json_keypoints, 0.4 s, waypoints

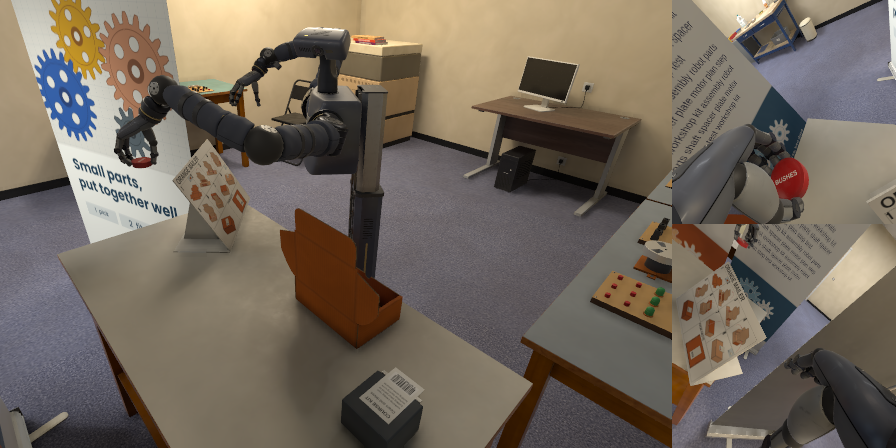R 359 -331 1167, 11 8 -99, 81 56 14, 96, tips 15 -12 123, 21 106 124, 4 106 126, -12 107 121, -28 101 104. L 612 307 1153, 0 0 -100, -99 11 0, 47, tips 15 -14 124, 21 -76 125, 4 -76 125, -13 -69 122, -27 -71 109. Base. Camera 213 1434 1559, -13 -86 -49, -99 13 3
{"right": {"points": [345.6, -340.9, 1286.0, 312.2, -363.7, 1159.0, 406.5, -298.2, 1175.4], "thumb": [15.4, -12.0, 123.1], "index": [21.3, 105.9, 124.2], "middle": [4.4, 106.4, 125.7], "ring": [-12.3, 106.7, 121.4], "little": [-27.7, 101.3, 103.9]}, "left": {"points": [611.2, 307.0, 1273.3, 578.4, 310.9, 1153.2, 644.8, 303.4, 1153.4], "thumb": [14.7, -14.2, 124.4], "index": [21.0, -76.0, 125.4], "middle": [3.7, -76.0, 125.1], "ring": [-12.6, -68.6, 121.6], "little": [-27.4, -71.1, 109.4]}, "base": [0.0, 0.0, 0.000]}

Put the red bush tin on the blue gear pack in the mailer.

{"right": {"points": [346.1, -339.2, 1286.8, 312.7, -362.2, 1159.8, 407.0, -296.6, 1176.1], "thumb": [15.4, -12.1, 123.4], "index": [21.3, 105.1, 124.8], "middle": [4.0, 105.9, 125.7], "ring": [-12.2, 105.8, 121.4], "little": [-28.4, 104.5, 102.4]}, "left": {"points": [610.5, 309.3, 1273.2, 585.2, 312.1, 1153.1, 636.7, 306.4, 1153.3], "thumb": [16.2, -33.8, 121.0], "index": [20.4, -62.9, 123.3], "middle": [4.0, -69.6, 123.7], "ring": [-12.6, -68.6, 121.7], "little": [-27.4, -71.2, 109.4]}, "base": [0.0, 0.0, 0.199]}
